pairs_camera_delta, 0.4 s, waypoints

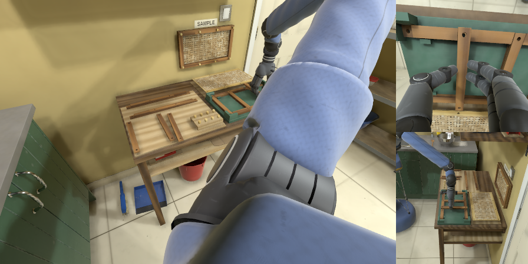R 362 -237 1030, -1 74 67, -90 29 -33, 19, tips 0 -21 176, 15 20 177, -15 20 177. Base. Head -63 42. Camera 582, 0 -74 -67

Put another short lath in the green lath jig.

position x=+1 y=+16 z=+14 rotation rx=+0.0 ry=+0.9 rz=-0.2 grip=-14 thumb thumb_x=+0 thumb_y=+13 thumb_z=-5 index index_x=+0 index_y=-9 index_z=-3 middle middle_x=+0 middle_y=-10 middle_z=-3 | base forward=+0 left=+0 turn_left=+0.0 | head pan=+0.5 tilt=+0.0
